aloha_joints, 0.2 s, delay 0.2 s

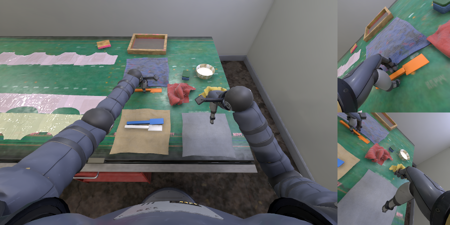R joints 20 27 -24 127 16 -99 34, 480 -181 1012, 0 0 -100, 100 0 0, 96, tips 15 -12 123, 21 106 124, 4 106 125, -13 107 122, -28 104 102. L joints 54 2 -30 30 13 -46 21, 751 153 865, 0 0 -100, -100 -3 0, 28, tips 15 -25 125, 24 -68 125, 6 -68 125, -10 -40 66, -22 -39 59. Torso joints 803. Base. Head 0 55. Camera 122 0 1504, 57 0 -82, 0 -100 0
[0.948, 0.033, -0.527, 0.530, 0.224, -0.799, 0.361, 0.30, 0.015, -0.025, 0.125, 0.024, -0.068, 0.125, 0.006, -0.068, 0.125, -0.010, -0.040, 0.066, -0.022, -0.039, 0.059, 0.342, 0.464, -0.413, 2.216, 0.278, -1.731, 0.597, 1.00, 0.015, -0.012, 0.123, 0.021, 0.106, 0.124, 0.004, 0.106, 0.125, -0.013, 0.107, 0.122, -0.028, 0.104, 0.102, 0.803, 0.000, 0.000, 0.000, 0.001, 0.960]

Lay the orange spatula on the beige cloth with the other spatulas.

[0.957, 0.026, -0.526, 0.498, 0.227, -0.781, 0.355, 0.19, 0.015, -0.031, 0.124, 0.024, -0.064, 0.125, 0.007, -0.063, 0.125, -0.010, -0.040, 0.065, -0.021, -0.039, 0.059, 0.344, 0.462, -0.414, 2.212, 0.279, -1.730, 0.596, 1.00, 0.015, -0.012, 0.123, 0.021, 0.106, 0.124, 0.004, 0.106, 0.125, -0.013, 0.107, 0.122, -0.028, 0.104, 0.102, 0.803, 0.000, 0.000, 0.000, 0.000, 0.960]
